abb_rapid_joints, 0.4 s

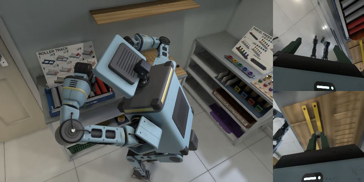R joints 118 85 -69 130 -80 103 1, 366 -387 918, 0 -1 -100, 71 -70 0, 17. L joints 154 34 -86 109 -59 101 -101, 413 129 1066, 0 0 -100, 0 -100 0, 110. Torso joints 314. Base. Camera 1 679 1880, 16 -64 -75, -95 -32 7
T_ROB_R: MoveAbsJ [118.0,84.7,-68.8,129.9,-79.9,103.0,0.9], vmax, fine, tool0;
T_ROB_R: g_MoveTo 16.5;
T_ROB_L: MoveAbsJ [153.7,34.5,-85.7,108.9,-58.6,101.4,-101.3], vmax, fine, tool0;
T_ROB_L: g_MoveTo 110.0;
Set_torso [314.5];
Set_base [0.0,0.0,0.0];

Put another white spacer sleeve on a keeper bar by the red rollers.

T_ROB_R: MoveAbsJ [121.2,66.3,-72.2,129.9,-80.0,102.9,19.3], vmax, fine, tool0;
T_ROB_R: g_MoveTo 8.5;
T_ROB_L: MoveAbsJ [153.5,34.6,-85.8,109.0,-58.7,101.2,-101.4], vmax, fine, tool0;
Set_torso [315.9];
Set_base [0.0,0.3,0.0];
